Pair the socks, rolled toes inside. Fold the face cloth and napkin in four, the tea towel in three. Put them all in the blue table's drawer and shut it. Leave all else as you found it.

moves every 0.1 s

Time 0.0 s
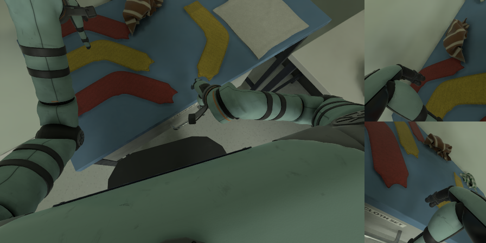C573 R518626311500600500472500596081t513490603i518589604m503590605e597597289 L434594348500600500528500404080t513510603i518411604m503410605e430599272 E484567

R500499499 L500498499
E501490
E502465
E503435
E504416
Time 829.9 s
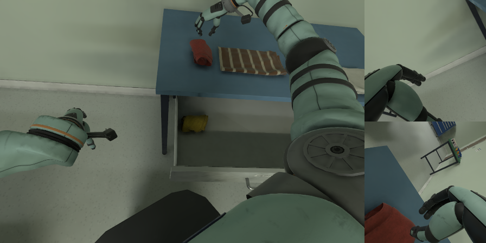C559 R531589405500597523400500500024t513521605i517557605m503558605e579554330 L444605304496600508548509413080t513511603i518412605m503411606e390558248 E470550

hold
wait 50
R500499498t500495500i500506501m500506500
R500500498t500489500i500512501m500511500
R500501498500499501500t500484500i500516500m500516500
R500502499t500482500i500517500m500517500
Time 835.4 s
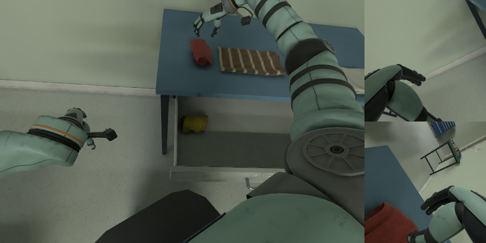C559 R532590405500597523400500500049t512509605i517571606m503571606e579555330 L444605304496600508548509413080t513511603i518412605m503411606e390558248 E470550

R500503499500499500500t500481499i500518499m500518499
R500504499t500484498i500513499m500516499
R501504499500499500500i500510498
R501503499500498500500m500505500
R500503499
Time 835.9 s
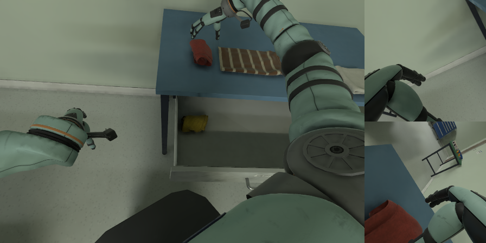C559 R532593405499597522400500497081t512490603i518589604m503589605e578556330 L444605304496600508548509413080t513511603i518412605m503411606e390558248 E470550

R500503499500499500500
R501503499500499500500
R500503499500499500500
R500504499500499500500
R501503499500499500500
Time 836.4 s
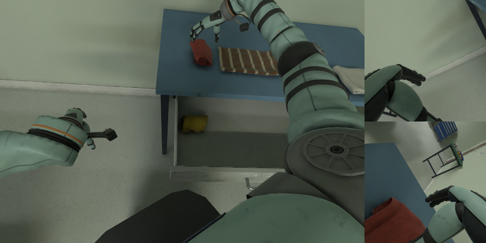C559 R532597406498598522400499495081t512490603i518589604m503590605e576557330 L444605304496600508548509413080t513511603i518412605m503411606e390558248 E470550

R501503498500499500500
R500504498501499500500
R500504499501499500500
R500503499500499500500
R500503499500498500500
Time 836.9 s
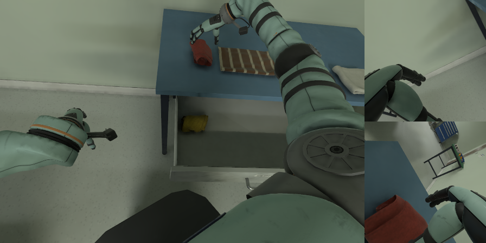C559 R533600406498598522400499493081t512490603i518589604m503590605e575559330 L444605304496600508548509413080t513511603i518412605m503411606e390558248 E470550

R501503499
R501501498
R500500498
hold
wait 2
R500498498
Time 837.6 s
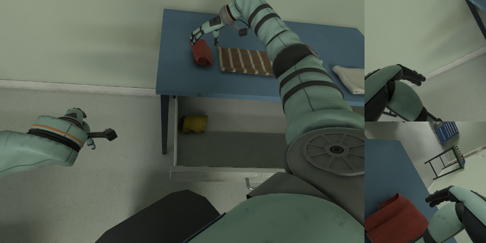C559 R533601406498597522400499492081t512490603i518589604m503590605e574559331 L444605304496600508548509413080t513511603i518412605m503411606e390558248 E470550

hold
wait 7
R500501498
R500504499
R500508500
R499511500
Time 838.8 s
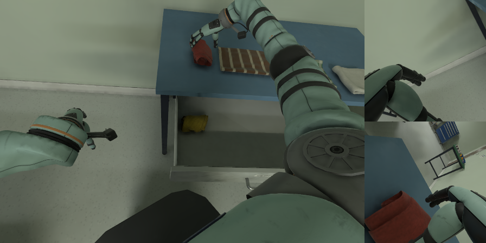C559 R533605407497598522400499492081t512490603i518589604m503590605e573560331 L444605304496600508548509413080t513511603i518412605m503411606e390558248 E470550

R500513500
R500513500
R500513500
R500513500
R500513500
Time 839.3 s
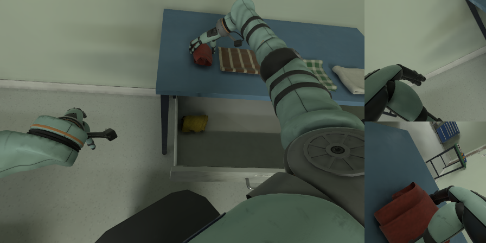C559 R533612408497598522400499492081t512490603i518589604m503590605e568563331 L444605304496600508548509413080t513511603i518412605m503411606e390558248 E470550

R500512500
R500508499500500499500
R499505498
hold
hold
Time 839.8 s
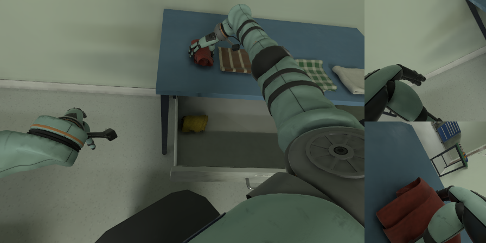C559 R534618409498598522400500492081t512490603i518589604m503590605e562563333 L444605304496600508548509413080t513511603i518412605m503411606e390558248 E470550

hold
R500498497
hold
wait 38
Rt500509501i500490501m500494500
Rt500515501i500485501m500489500
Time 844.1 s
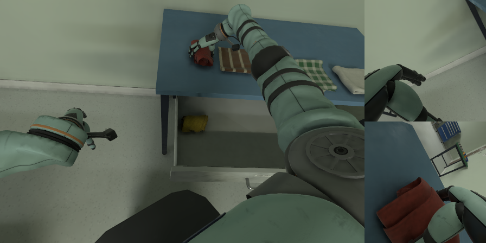C559 R534618409498598522400500492081t512492604i517587604m503588605e562563333 L444605304496600508548509413080t513511603i518412605m503411606e390558248 E470550

Rt500515501i500485501m500488500
Rt500513500i500487500m500488500
Rt500512500i500487500m500488500
Rt500513500i500488500m500488500
Rt500512500i500488500m500488500
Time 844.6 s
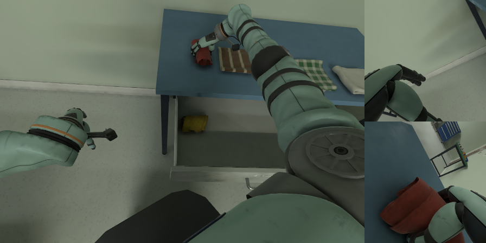C559 R534618409498598522400500492043t512512605i517566605m503569605e562563333 L444605304496600508548509413080t513511603i518412605m503411606e390558248 E470550

Rt500510500i500488500m500488500
Rt500510500i500489500m500488500
Rt501509500i500494500m500490500
Rt501505500i500495500m500495500
Rt501505500m500496500
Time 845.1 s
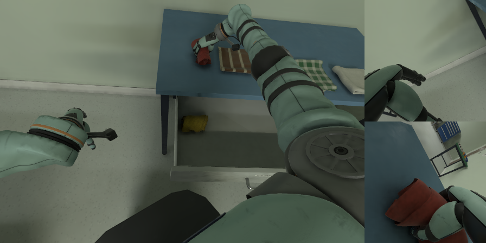C559 R534617409498598522400500492020t512522605i517555606m503555606e562563333 L444605304496600508548509413080t513511603i518412605m503411606e390558248 E470550

Rt501511497i500490498m500496499
Rt502522492i500483494m501491497
Rt502523491i500483494m501491496
Rt502516494i499489496m500494497
Rt502513496i499491497m500495498
Rt501511497i499492498
Rt501511497i500493498m500496499
Rt501509498i500494498
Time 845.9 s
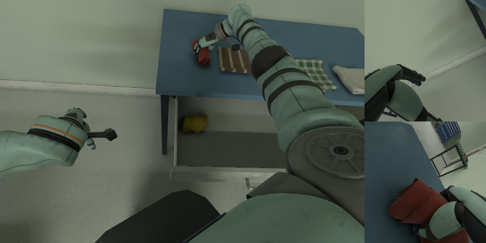C559 R534617409498598522400500492012t512526604i518549605m503552605e562563333 L444605304496600508548509413080t513511603i518412605m503411606e390558248 E470550

Rt501507498i500496498m500497499
Rt501506499i499497499
Rt501505499m500498499
Rt501505499
Rt501505499i500497499
Rt501504499i500498499
hold
Rt501505499
Rt501508498i500496499m500497499
Rt501511497i500494498m500496499
Rt501511497
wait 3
Ri500494499
hold
hold
Rt501508498i499496498m500497499
Rt501506499i499497499m500498499
Rt501505499
Ri500497499
Rt501505499
Ri500498499
hold
Rt501506499i500497500
Rt501507498i500496499
hold
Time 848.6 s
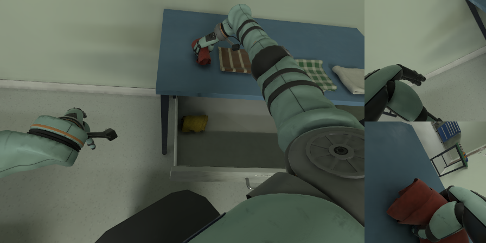C559 R534618409498598522400500492013t512525604i518549605m503551605e562563333 L444605304496600508548509413080t513511603i518412605m503411606e390558248 E470550

Rt501506499i500497499
hold
Rt501508498i500496499
Rt501508498
Rt501507498i500497499
Rt501506499
Rt501505499
Rt501506499
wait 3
Rt501506499
hold
Rt501505499i500498500
Rm500499500
Rt501504499
hold
Rt501504499i500499499
hold
R499498497
R499495497t501505499i500498500
R500491497t501508498i500495499m501497499
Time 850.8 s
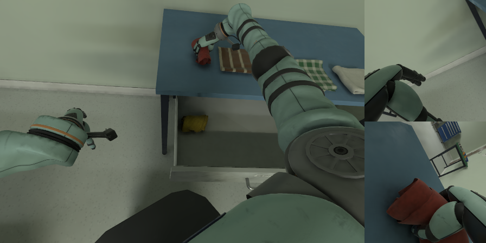C559 R533617409498598522400500492015t512524605i518551605m503552606e562563333 L444605304496600508548509413080t513511603i518412605m503411606e390558248 E470550

R500486497
R500482497t501506499i500496499
R500479496m500498499
R500479496
R500480496
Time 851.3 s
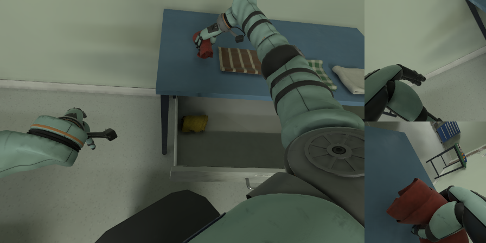C559 R534608409498598522400500492014t512524605i518550605m504552606e568561332 L444605304496600508548509413080t513511603i518412605m503411606e390558248 E470550

R500480495t500505499i499497499
R500480495t500504499i499498499
R500480494
R499480493
R499481492e509492498
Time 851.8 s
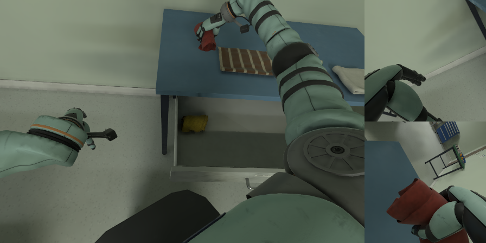C559 R533598406498598522400500492014t512524605i517550605m504552605e573558331 L444605304496600508548509413080t513511603i518412605m503411606e390558248 E470550

R500483491500501501500t501506499i500496499
R501484491
R500487493
R499491494500500500500
hold
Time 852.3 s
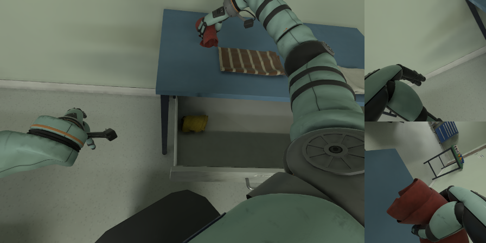C559 R534592403498597522400500493014t512524605i518550605m504552605e579556329 L444605304496600508548509413080t513511603i518412605m503411606e390558248 E470550

Ri500497499
Rt501505499
Rt501504499i500498499
Ri500498500
hold
Rt501506499i500496499
Ri500496499
Rt501505499i500497499
hold
Rt500504499i500498499
hold
Rm500499500
Rt501505499m500498499
Rt501506499i499497499
hold
Ri500496499
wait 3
Ri499497500
Rt501505499
Rt501504499i500498499
hold
Ri500498499
Rm500498500
Rt500506498i499496499m500498499
Rt500506499
Ri500496499
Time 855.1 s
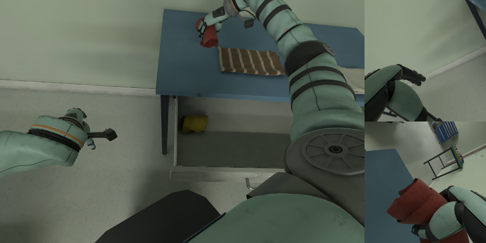C559 R534592403498598522400500493014t512525605i518550605m504552605e580556329 L444605304496600508548509413080t513511603i518412605m503411606e390558248 E470550

Rt501506499
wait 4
Rt501505499i500497499
hold
R500497497t501504499
R500497492
R499498486500501500500
R499498478499501500500t501506499
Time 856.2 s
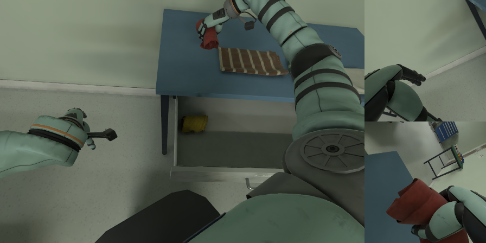C559 R533592401498598522400500494014t512524605i518550605m504552605e583556327 L444605304496600508548509413080t513511603i518412605m503411606e390558248 E470550

R499498472
R499498469499500500500
R498499468498501500500
R498500468
R498500468498500501500
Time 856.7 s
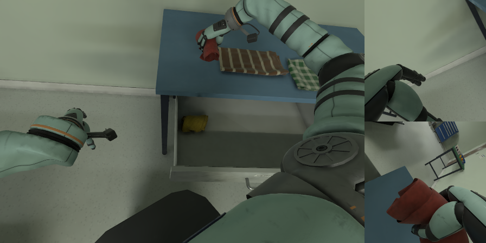C559 R533592385499598521400500495014t512525605i518550605m504552605e597555320 L444605304496600508548509413080t513511603i518412605m503411606e390558248 E470550

R498500468498500501500
R498500468498501500500t500505499m500498500
R498500468498501500500t500504499
R498501467
R498501468498500500500i499498499
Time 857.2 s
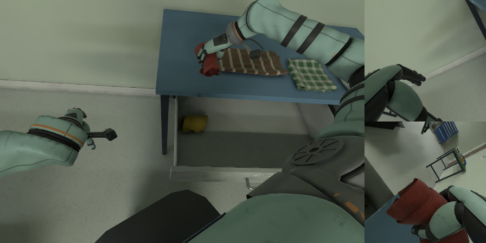C559 R531594366499598518400500497014t512524605i518550605m504552606e607549312 L444605304496600508548509413080t513511603i518412605m503411606e390558248 E470550

R498501469t501504499
R498502468498501500500i500498500
R498502468
R497502468498501500500t501506499i500496499
R497503469t501505499i500497499
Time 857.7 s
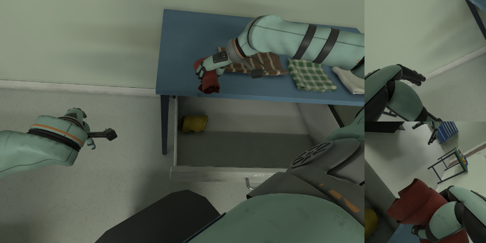C559 R530596350500599516400500498014t512524605i518550606m504552606e612540305 L444605304496600508548509413080t513511603i518412605m503411606e390558248 E470550

R498504469498500501500
R498505469t501504499
R497505469498501500500e500478495
R497506469
R498507469499501500500
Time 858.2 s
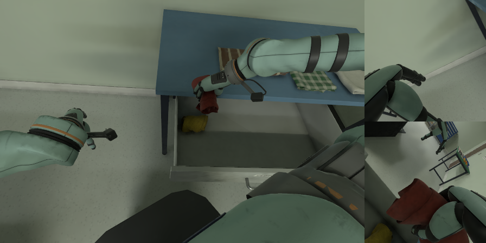C559 R528600332500599513400500500014t512524605i518550605m504552606e612528302 L444606305496600508548509413080t513511603i518412605m503411606e390559248 E470550

R498509470
R497512472499500500500
R498516475
R498521480499500500500
R498525484
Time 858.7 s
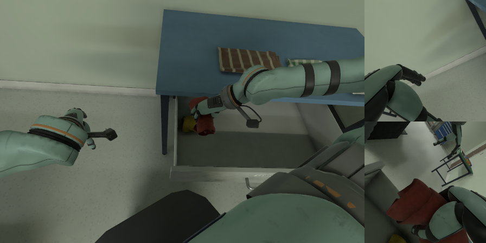C559 R527609320500599512400500500014t512524605i518550605m504552606e615535301 L444606305496600508548509413080t513511603i518412605m503411606e390559248 E470550

R498527488
R498527490
R498527492
R498528493
R499528495
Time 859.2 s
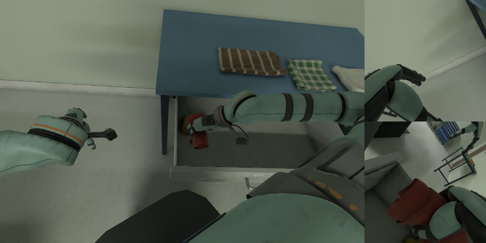C559 R526627316500599511400499500014t512524605i518550605m504552606e616558298 L444606305496600508548509413080t513511603i518412605m503411606e390559248 E470550

R500528496
R500527497
R500524498
R500518498
R500511498
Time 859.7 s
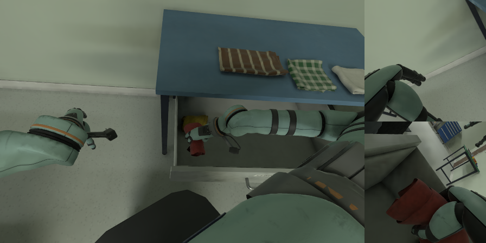C559 R526640315499599511400499500014t512524605i518550605m504552606e615570294 L444606305496600508548509413080t513511603i518412605m503411606e390559248 E470550

hold
hold
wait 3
R499499500
hold
hold
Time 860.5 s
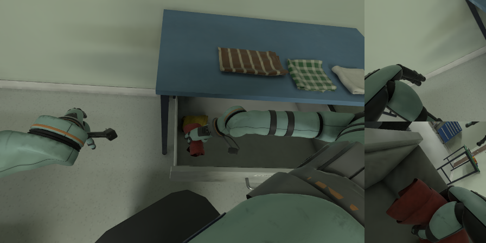C559 R526642315500599512400500500014t512524605i518550605m504552606e615572294 L444606305496600508548509413080t513511603i518412605m503411606e390559248 E470550

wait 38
R500499499
R500501499
R500504499
R500509499
R500512498
